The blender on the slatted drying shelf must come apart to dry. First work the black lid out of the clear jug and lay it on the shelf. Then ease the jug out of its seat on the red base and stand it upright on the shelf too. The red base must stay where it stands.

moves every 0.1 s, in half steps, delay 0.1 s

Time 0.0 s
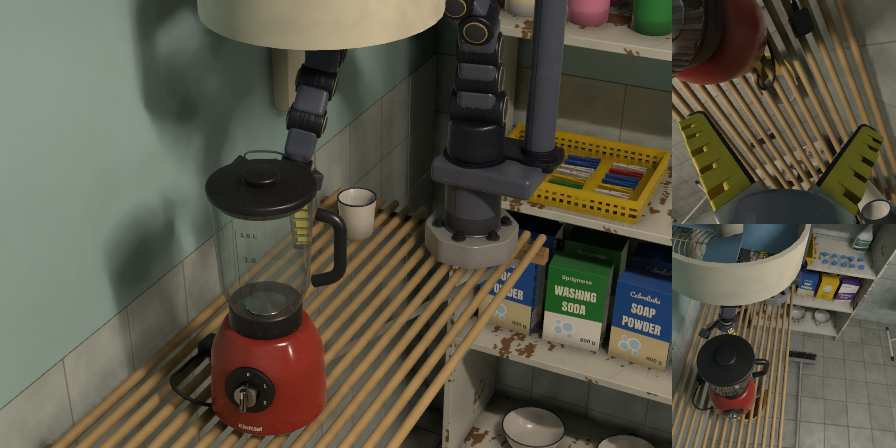C530 R471706612476596486453501588088e495636660

hold
R504524506492508496500
R513558516480520493500e483518519
R521584519476528487495e476516507
R535606517489530476500e477536477
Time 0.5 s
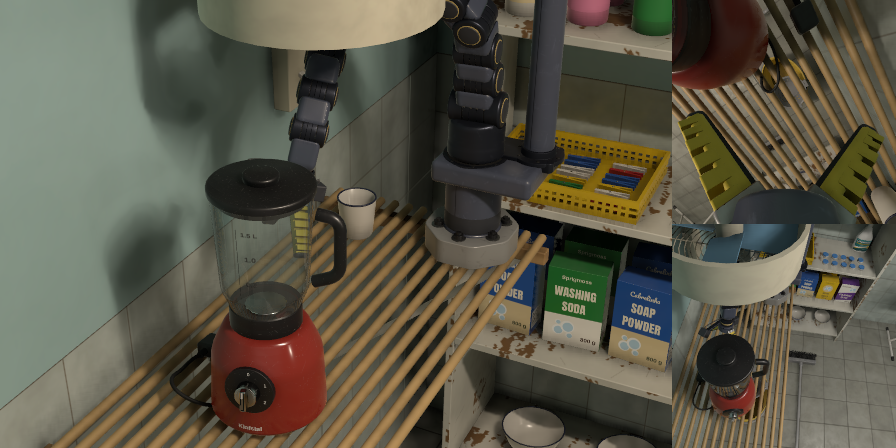C530 R473714613477595480461510592085e493638662

R544614507509532470497e482554437
R550600490525536473500e503554404
R557580480535542481496e528546381
R567550474540548495500e556530370
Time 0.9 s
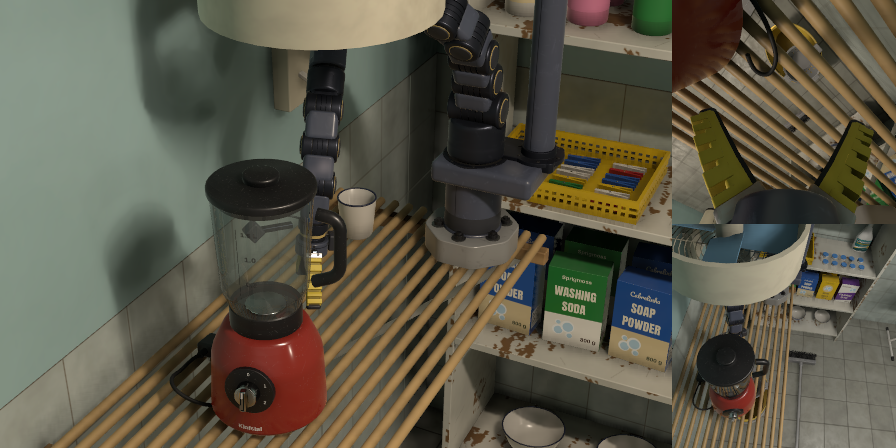C530 R484738613493600497493503600078e492649643

R573524470540550509497
R571496462533546525500
R569482458525538537496
R554468448515520544500
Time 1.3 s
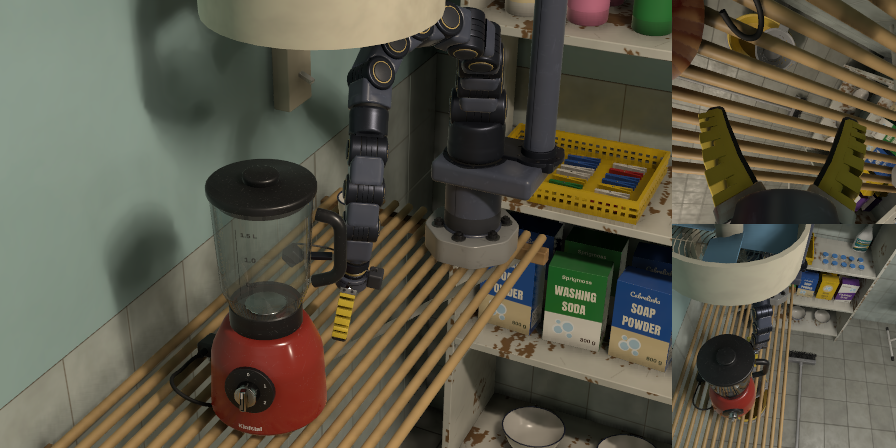C530 R499739605483595525528480594073e511651619

R544458440506504546500
R534446439499488544500
R524438435495476544500
R514424436491468540500
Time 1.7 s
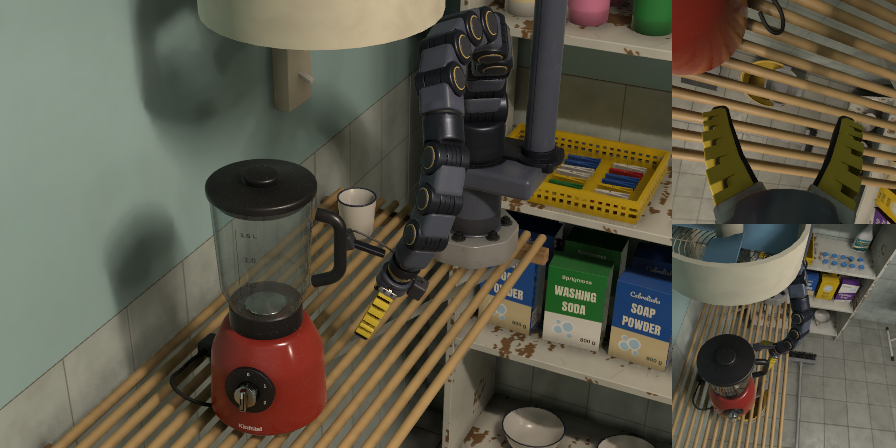C530 R506728592451584524527489596073e534646607

R506412438489466536500
R500398442487468530500
R494390444487470526500
R488382452489476526500
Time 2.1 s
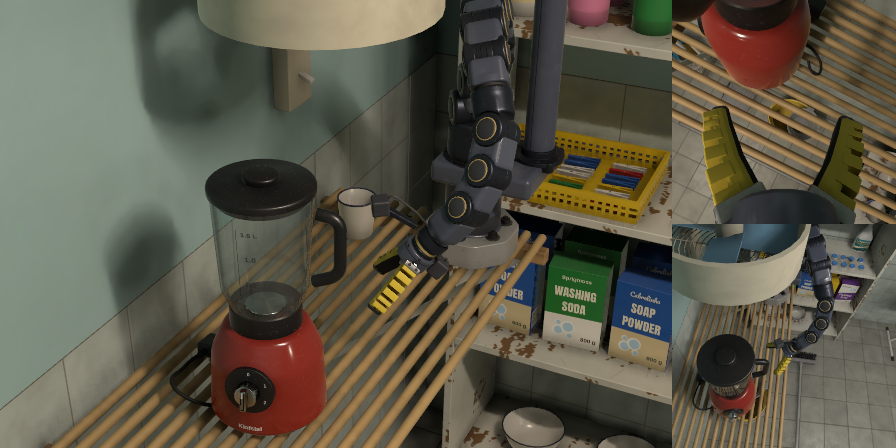C530 R507710581431572505508500600073e544638608

R485378458491482526500
R479382467495490526500e525454517
R473388475501496526500
R467396483503506524500
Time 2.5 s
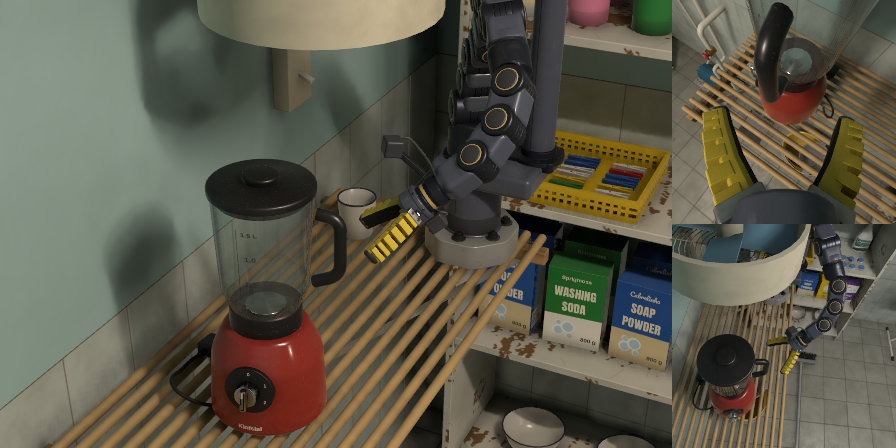C530 R502682573417556494496505600073e550625613

R461404485505516522500
R456420489504528514500
R452434494502536504500
R456458497502536498500
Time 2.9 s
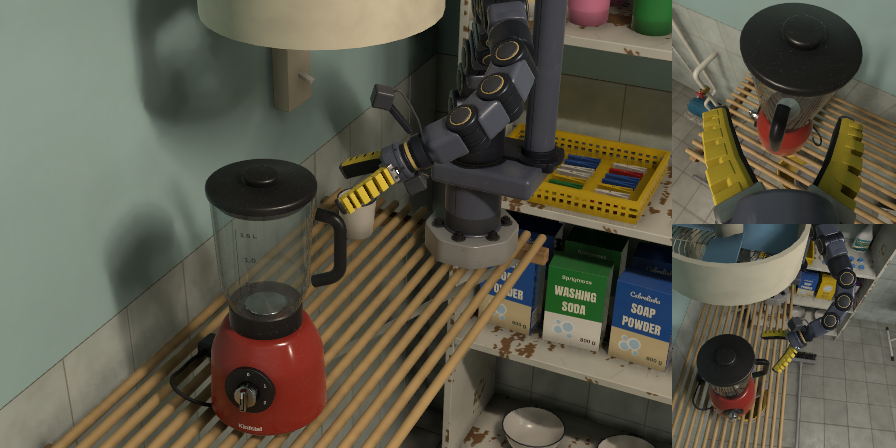C530 R494665570412547507510503600073e549623611

R462476499502532496500
R466486501502530496500
R468490503500528496500
R468496503500526496500e477554457
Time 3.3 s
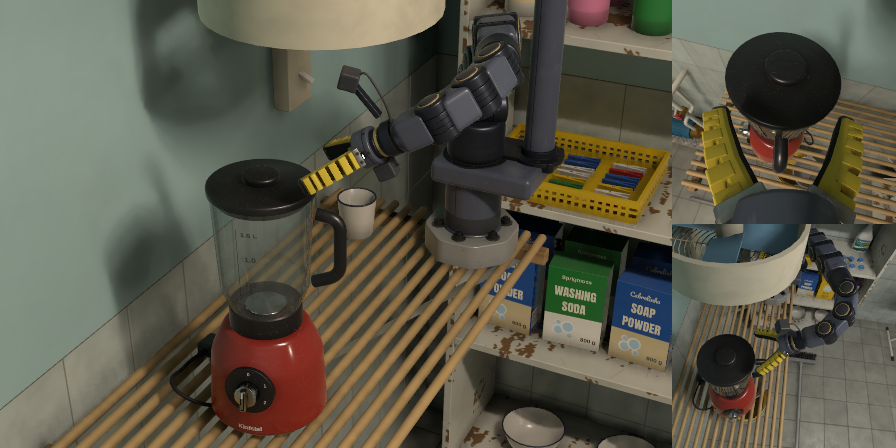C530 R485659570419551530535501594073e545632599

R474500503500518496500e477552463
R486504502502510498500e487532480
Re496510494
hold
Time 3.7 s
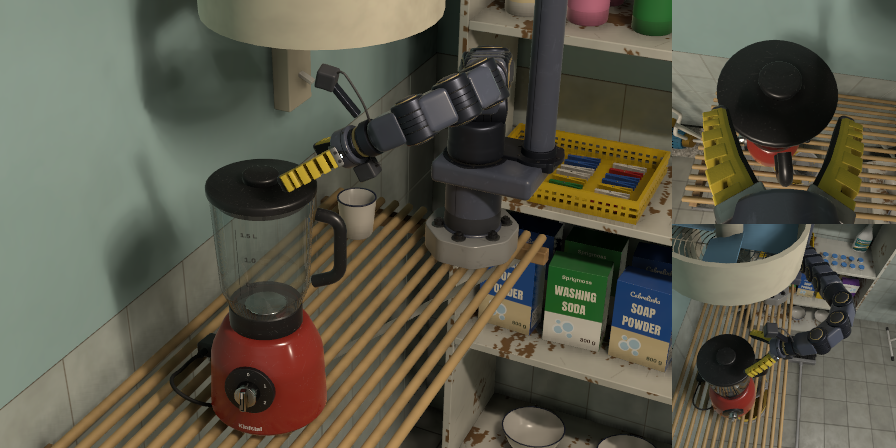C530 R482659571423552537543500590073e542639594

hold
R478506507
R454512514
R443514520
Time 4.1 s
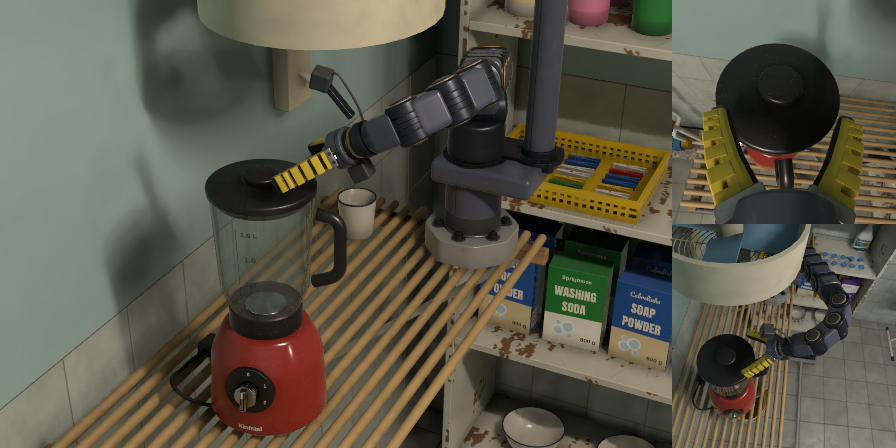C530 R477661572423552538544500590073e539639595

R443514520
R455512518
R468508513
R484502505
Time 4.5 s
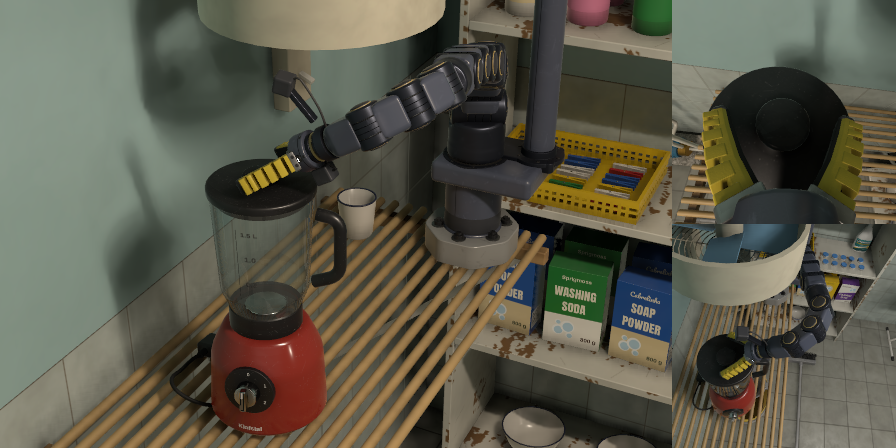C530 R467663576423551538544500590073e532638597

R494500502
hold
R502500500500500500460
R500500500500502500460
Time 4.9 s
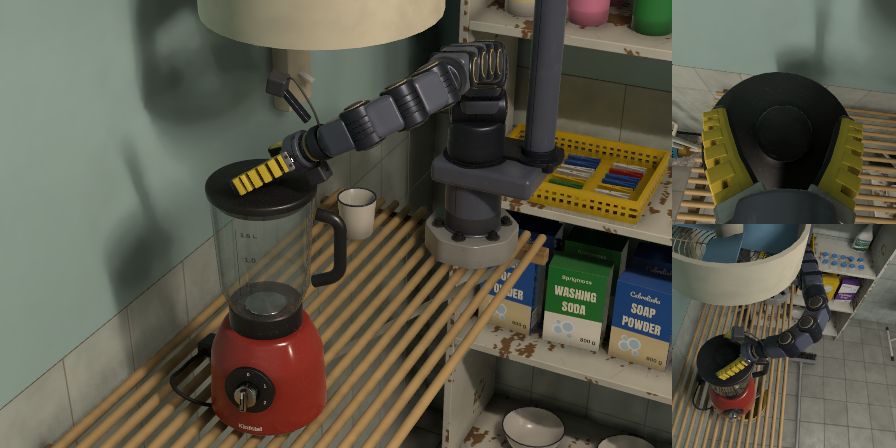C530 R467663576423551537543500590068e532638597

R500500500500500500460
R500500500500500500460
R500498500498500500490
R498492500498500500490
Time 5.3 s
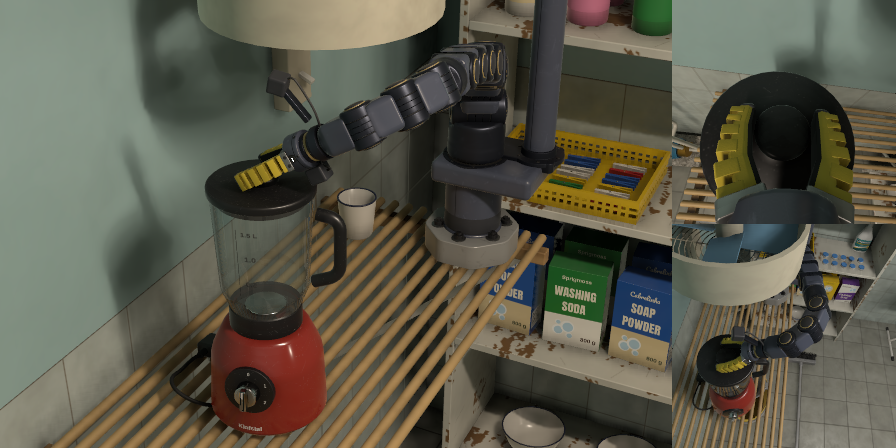C530 R467663576423552538544500590047e532639597

R500482500500500500490
R500476500
R500478500
R500486500
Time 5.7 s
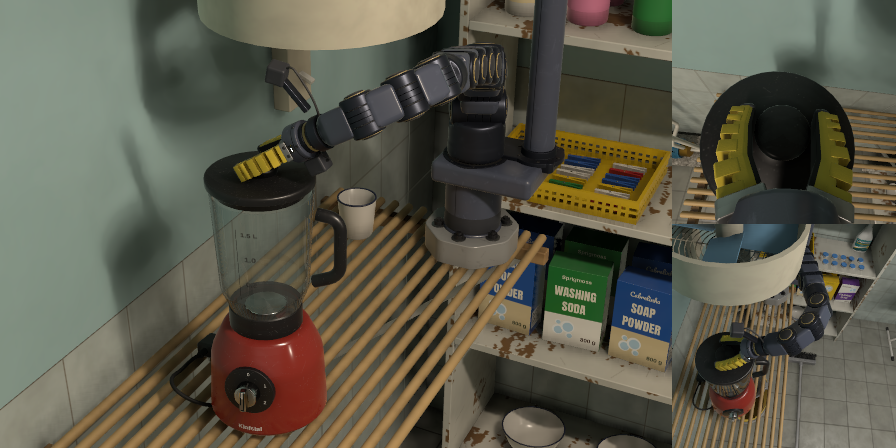C530 R467659576423552538544500590047e532638597

hold
hold
hold
R522490493500496500500
R546478488500490500500
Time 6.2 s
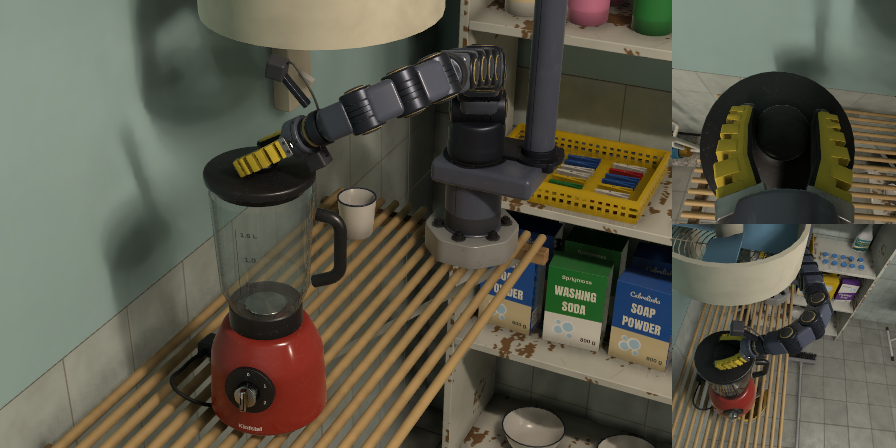C530 R467658576423552538544499590047e533637597

R570472488500482500500
R584474493498476500500
R594482499498470500500e558428566
R594490507500466500500e549438574
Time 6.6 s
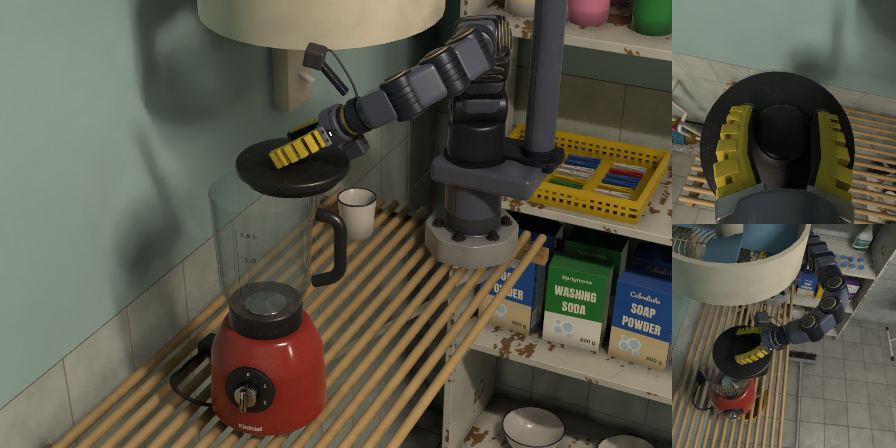C530 R480653574419551528532500595047e541627603

R590502511502464498500
R585508517500464498500
R581518525500466500500
R577530533500466500500
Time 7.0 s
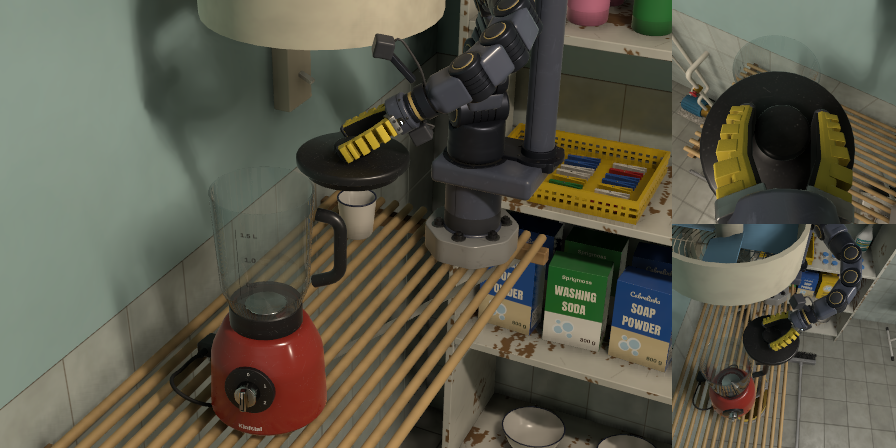C530 R502654577414551503503500600047e551613623

R562548546500472498500
R544564559500482498500
R518578557500498498500
R492586554502514500500e502530490
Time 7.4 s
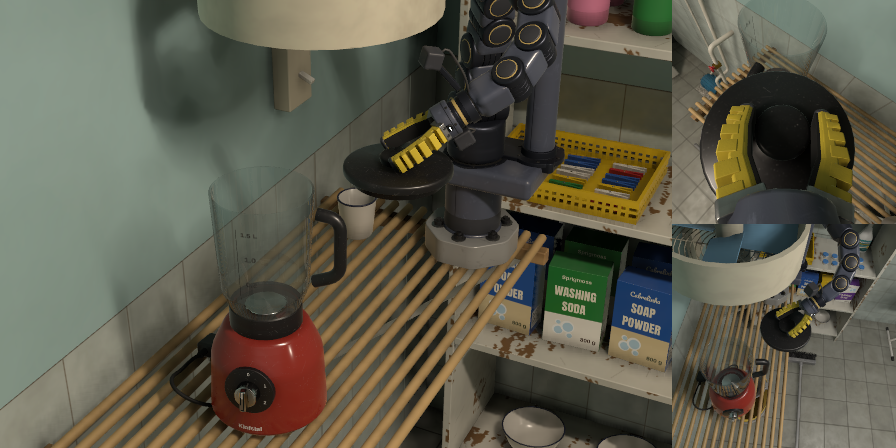C530 R514663586415551487485501599047e553611632

R476592549502526500500
R473594543500530500500
R477598537500532500500
R481598533500534500500
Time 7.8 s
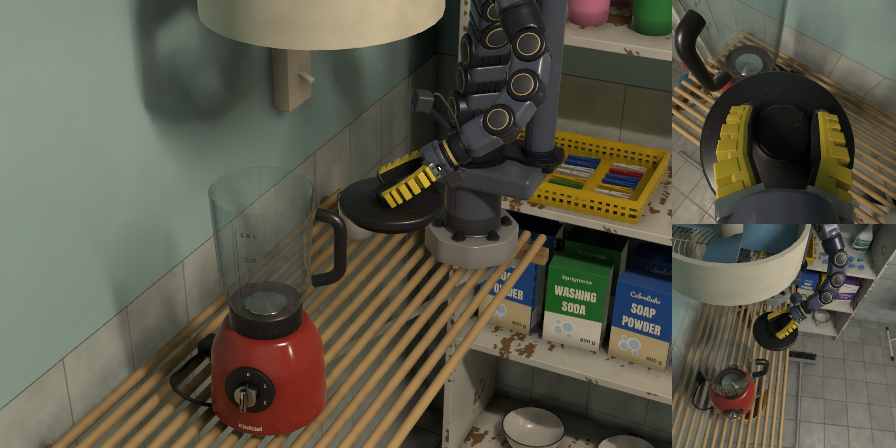C530 R511682596414551501501500600047e552619626

R489602528500534500500
R495602524500534500500
R501604522500532500500
R507604520500530500500
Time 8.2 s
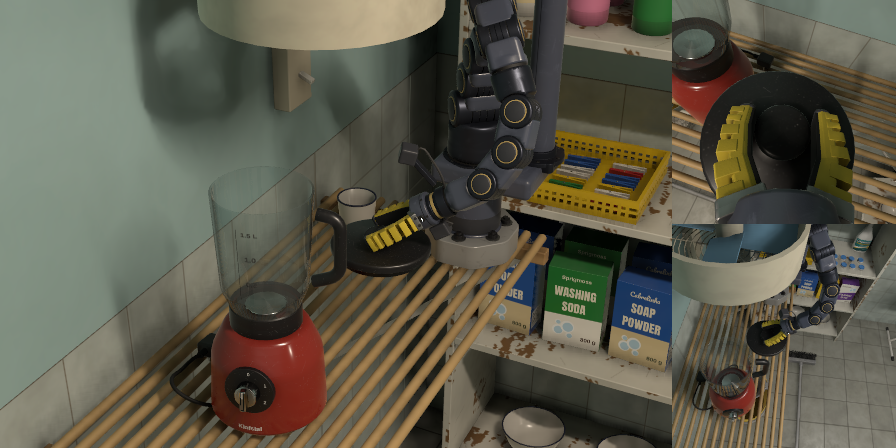C530 R508707603418551525529500596047e548641610

R511604516500528500500
R512604514500526498500
R514600512498524498500
R514596512498522500500
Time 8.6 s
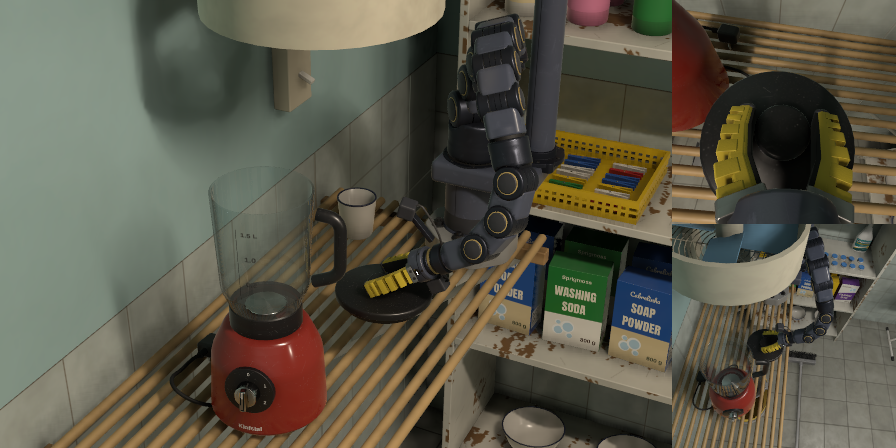C530 R510729606425551542548500588047e550661601

R512584508500518500500
R510568506500512500500
R508548502500506500500
R504532502500502498500
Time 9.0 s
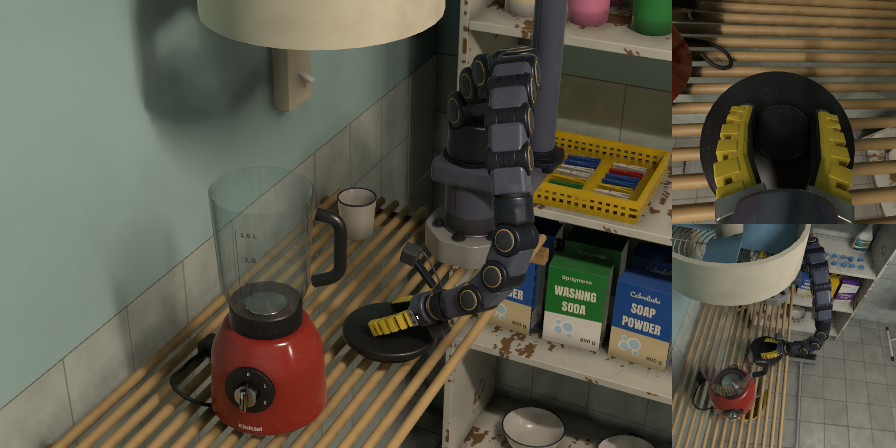C530 R512745608430551550558500581047e553674598

R500518502
hold
R502504500
hold
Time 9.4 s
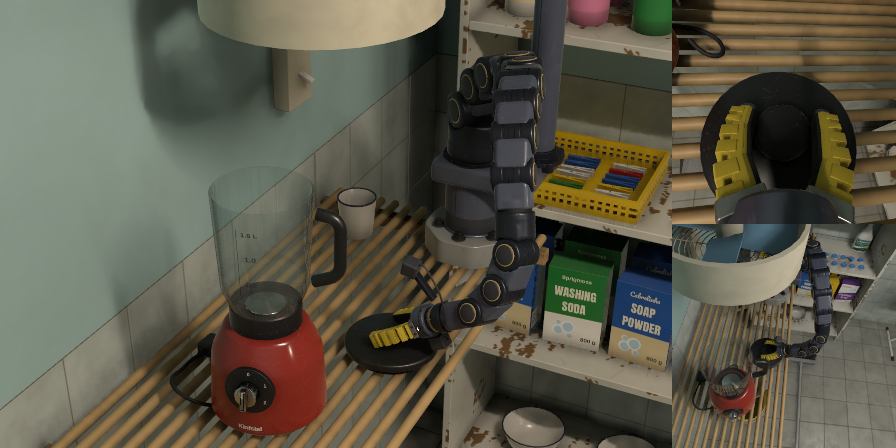C530 R513749608431551551559500581047e554678597

R500504500500500500523
hold
hold
hold
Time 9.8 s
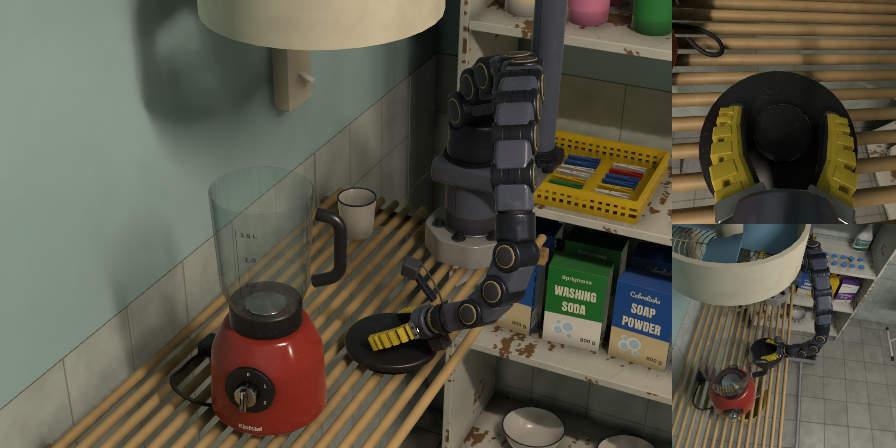C530 R513750608431551551559500581070e554678597

R502498498
R508482492
R515462483
R519438471500502498500
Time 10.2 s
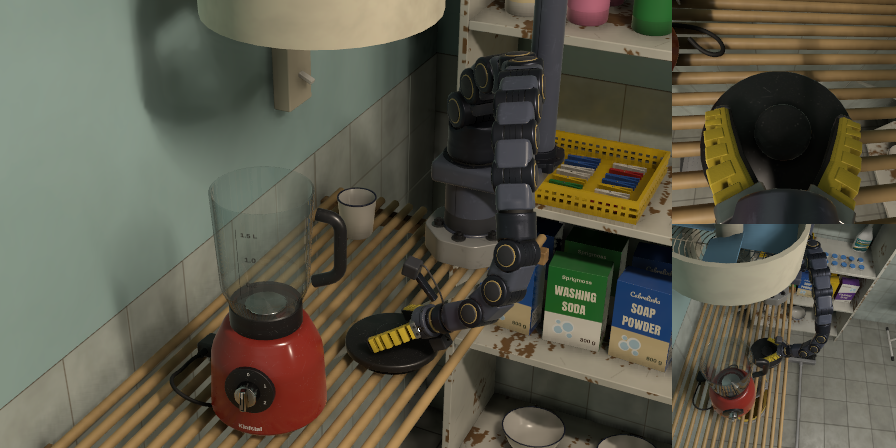C530 R514747607431551550559500581071e555675597

R517422463502502496500
R513410456502500494500
R506404454502500492496
R498402452504498490500
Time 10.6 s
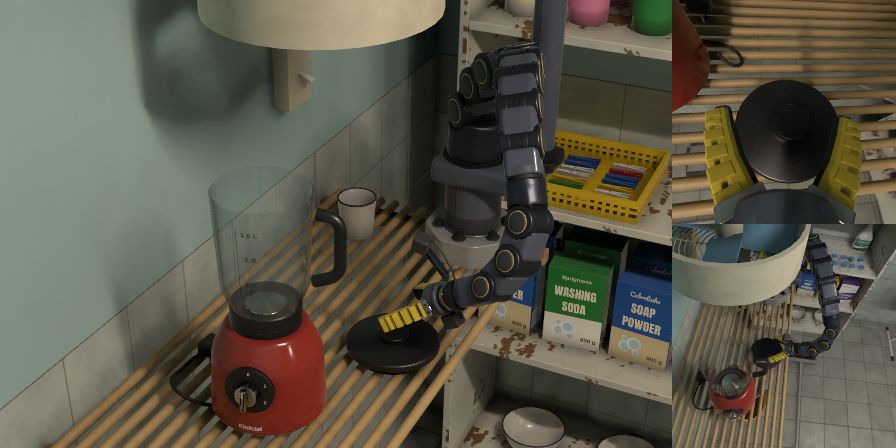C530 R517730599433554551559497581071e556660598

R494400450504496490493
R490404450506492490500
R484404450506490488494
R478406449507484484500
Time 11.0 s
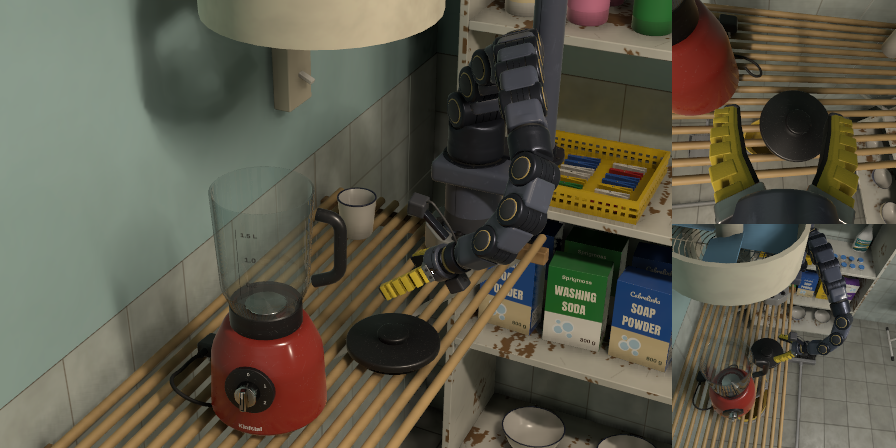C530 R515709588436558550555490583060e555647598

R474406447507480482493
R470410447509474482500
R464412447509468482493
R456416445511462480500
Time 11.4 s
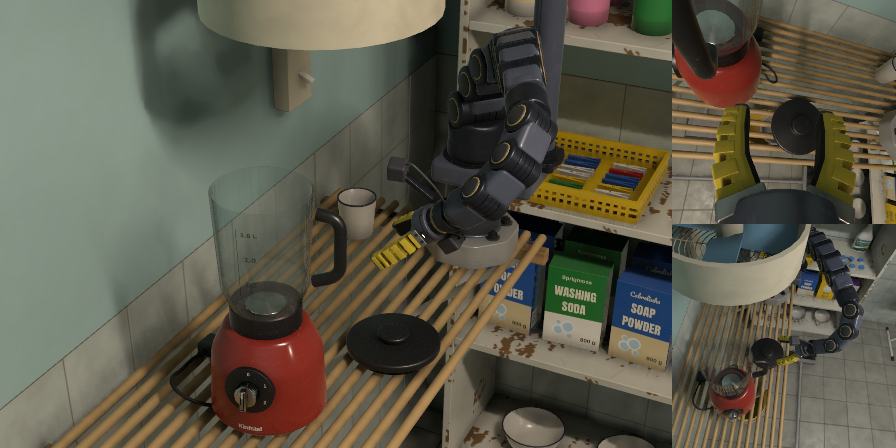C530 R509689577436564543539479590050e554639598

R452418446513454480500
R444426448515446479500
R438434448515442481500
R436448452516444487500
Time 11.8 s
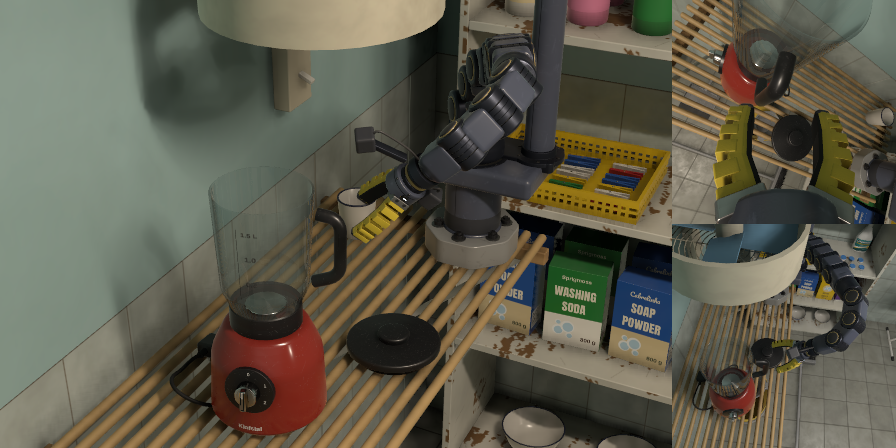C530 R498672565435571527502467594048e547636596

R437464460514450494500
R443486476510462496500
R456506487506476498500
R474510495
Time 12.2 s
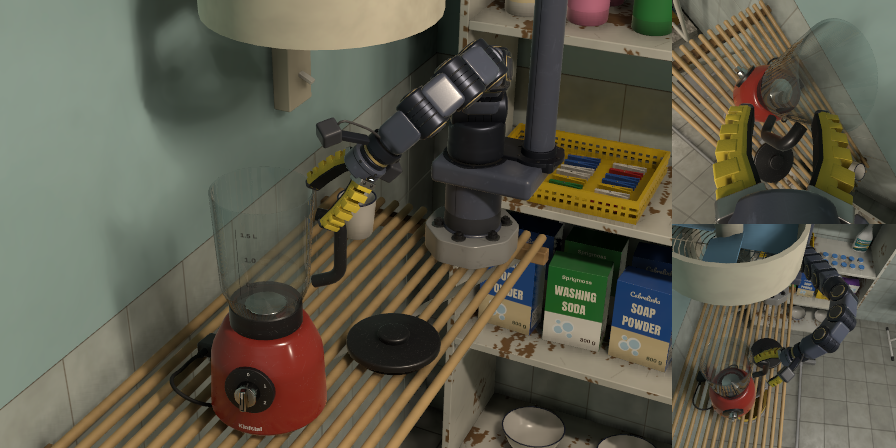C530 R486665558433573511471460587048e539636596

R490506498502496500500
hold
hold
R486518502
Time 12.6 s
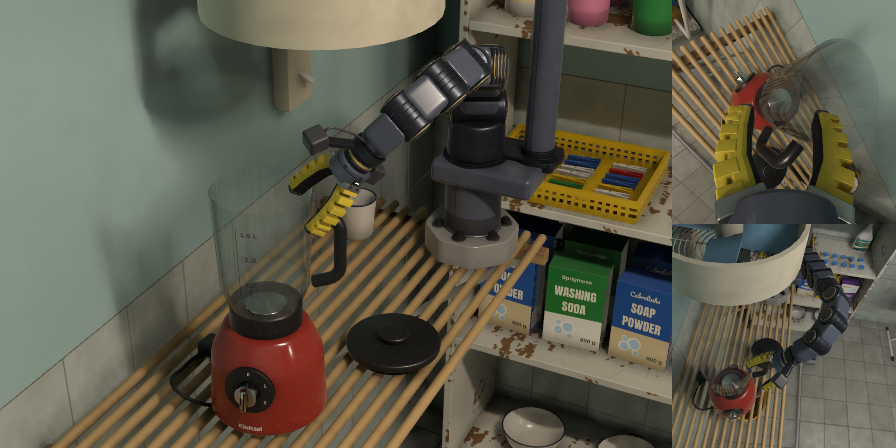C530 R483667558432573510468459585048e538637596

R470534505
R462542507
R462540507
R468534507
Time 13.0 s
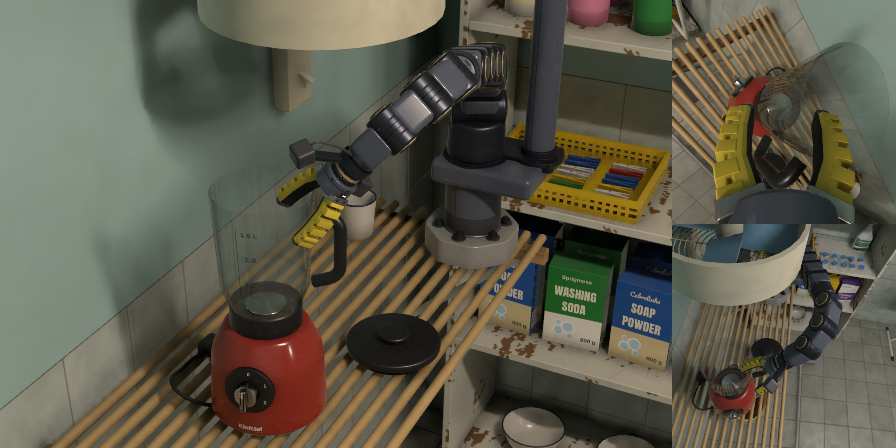C530 R478672559432573510468459585048e534638596

R478522503
R488512502
hold
hold
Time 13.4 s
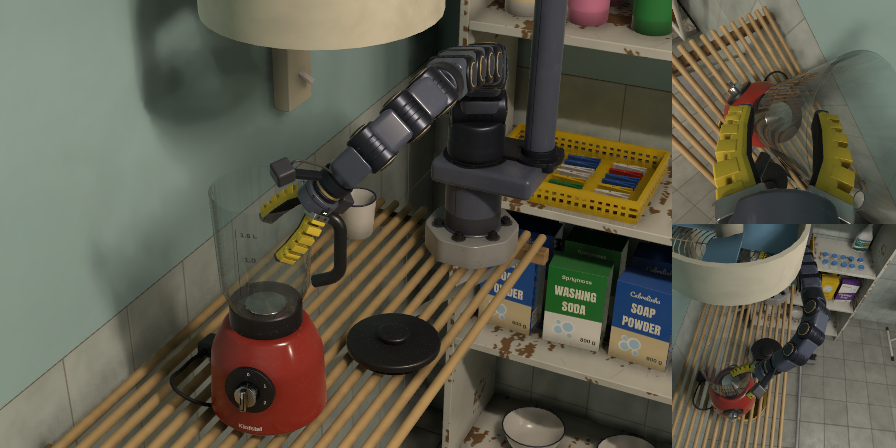C530 R473678560432573510468459585048e531640597

R500498500500500500460
R500500500500500500460
R500500500500500500460
R500500500500500500475
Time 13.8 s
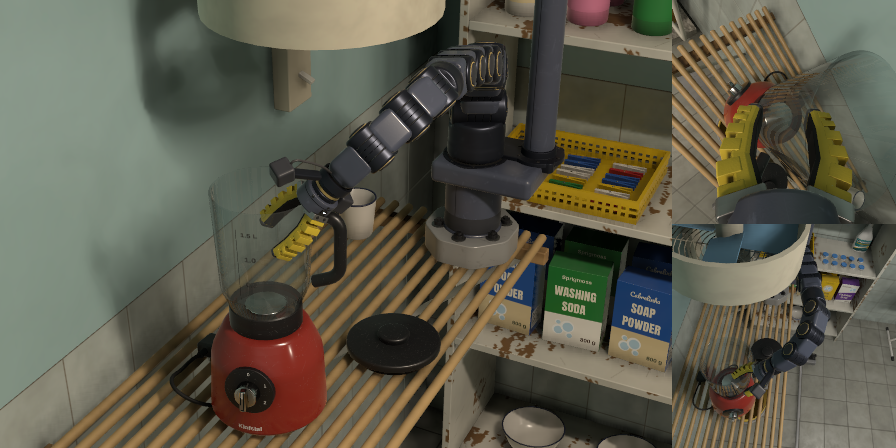C530 R473678560432573510468459585014e531640597

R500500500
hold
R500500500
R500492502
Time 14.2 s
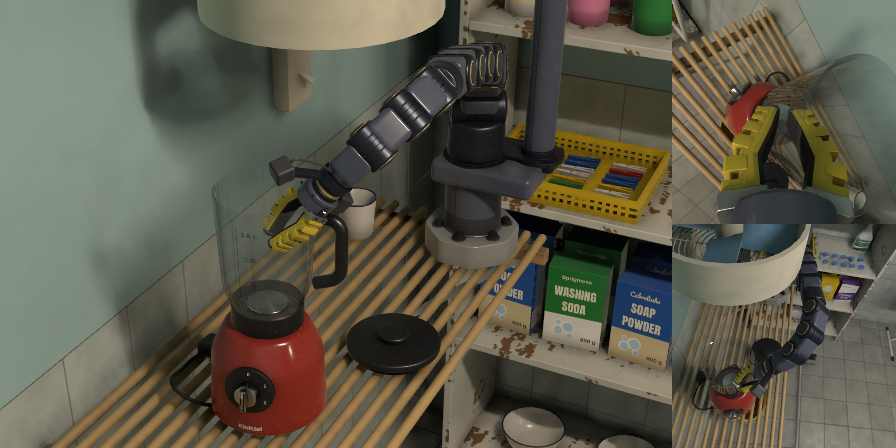C530 R473678560432573509468460586005e531639597

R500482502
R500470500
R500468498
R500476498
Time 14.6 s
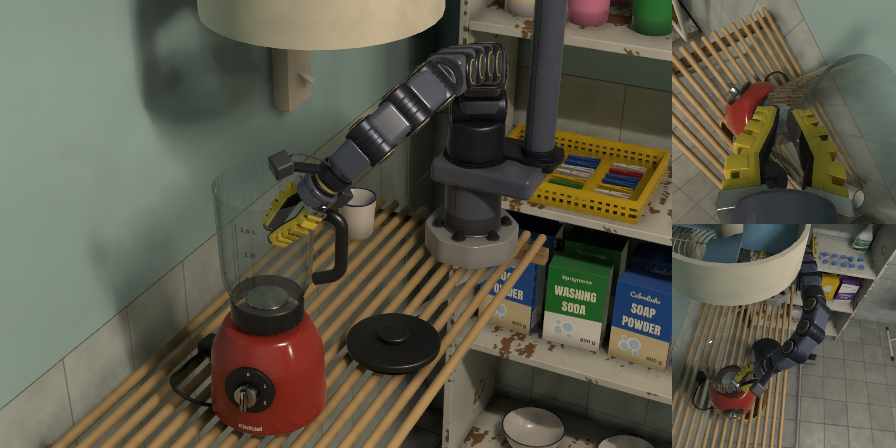C530 R473675560433573510468460586004e531639597

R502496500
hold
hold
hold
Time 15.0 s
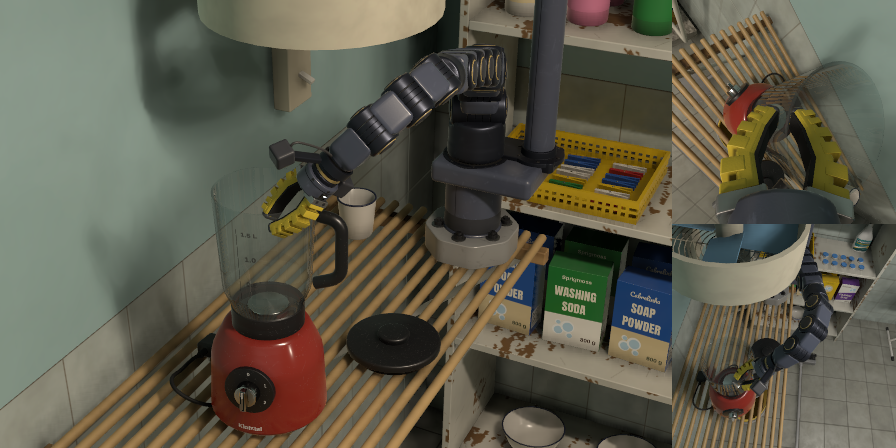C530 R474672560432573510468459585010e531639597

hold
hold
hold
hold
